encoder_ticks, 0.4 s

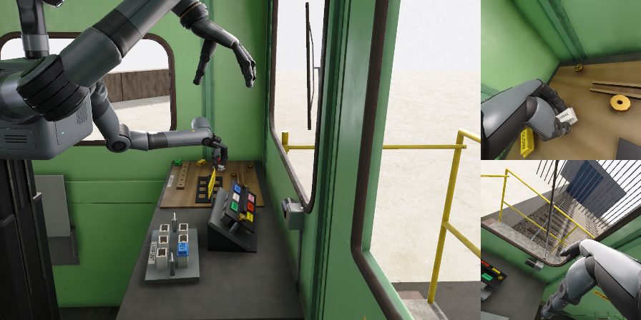R joints 80 65 -35 95 -108 100 -139, 562 -152 519, 0 0 -100, 100 0 0, 96, tips 17 -13 122, 29 106 123, 6 107 125, -18 107 121. L joints 2 31 20 77 4 -61 43, 463 658 33, 0 0 -100, -51 -86 0, 20, tips 17 -25 124, 25 -62 125, 6 -62 125, -13 -40 67. Torso joints 776. Base. Camera 655 -1095 639, -5 95 -31, 100 6 1
2959,2784,1654,3127,821,3181,465,96,17,-13,122,29,106,123,6,107,125,-18,107,121,2069,2402,2270,2923,2098,1351,2536,20,17,-25,124,25,-62,125,6,-62,125,-13,-40,67,776,0,0,2048

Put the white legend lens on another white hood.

2960,2784,1654,3127,821,3181,465,96,17,-13,122,29,106,124,6,107,125,-18,107,121,2070,2402,2270,2922,2098,1352,2536,3,18,-46,119,24,-50,122,6,-56,122,-13,-40,64,776,0,0,2048
